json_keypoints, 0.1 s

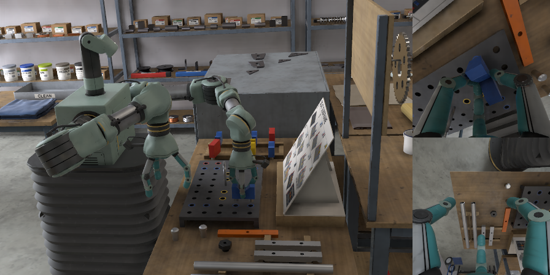R 328 -360 260, 0 0 -100, 50 87 0, 104, tips 0 -60 146, 52 30 147, -52 30 147. L 517 -74 91, 0 -5 -100, 1 -100 5, 16, tips 0 25 146, 6 -10 141, -5 -10 141. Base. Camera 659 -1591 867, -15 92 -35, 99 14 -7
{"right": {"points": [328.2, -360.8, 380.4, 297.4, -414.1, 260.3, 358.7, -306.8, 260.5], "thumb": [0.0, -59.8, 146.4], "index": [51.8, 29.9, 146.7], "middle": [-51.7, 29.9, 146.7]}, "left": {"points": [517.8, -67.4, 211.0, 517.5, -91.6, 92.1, 517.3, -55.9, 90.2], "thumb": [0.0, 25.2, 145.9], "index": [6.5, -9.7, 141.2], "middle": [-4.5, -9.8, 141.3]}, "base": [0.0, 0.0, 0.000]}

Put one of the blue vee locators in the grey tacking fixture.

{"right": {"points": [328.1, -361.2, 380.2, 297.2, -414.6, 260.1, 358.7, -307.1, 260.4], "thumb": [0.0, -59.9, 146.4], "index": [52.0, 30.2, 146.7], "middle": [-52.0, 30.2, 146.7]}, "left": {"points": [517.7, -66.8, 204.3, 517.6, -83.7, 85.0, 517.5, -62.7, 83.9], "thumb": [0.0, -3.2, 131.1], "index": [-11.5, 6.5, 125.8], "middle": [13.4, 7.5, 125.0]}}
